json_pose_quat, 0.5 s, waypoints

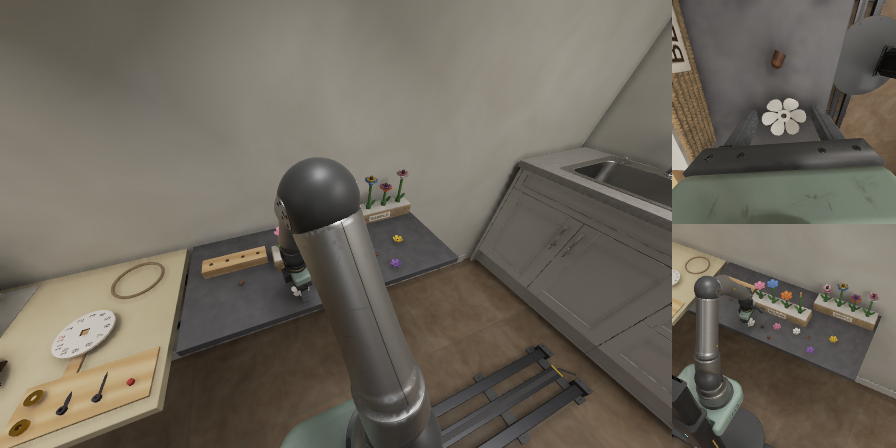R 473 74 19, 0 0 -100, -99 -15 0, 76. Base. Camera 13 120 665, 73 -27 -63, -35 -94 0
{"arm": {"position": [0.473, 0.074, 0.019], "rotation": [0.001, 0.759, -0.652, 0.000], "gripper": 0.076}, "base": [0.000, 0.000, 0.000]}

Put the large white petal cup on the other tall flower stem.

{"arm": {"position": [0.473, 0.074, 0.020], "rotation": [0.000, 0.759, -0.651, 0.000], "gripper": 0.055}, "base": [0.000, -0.001, 0.000]}
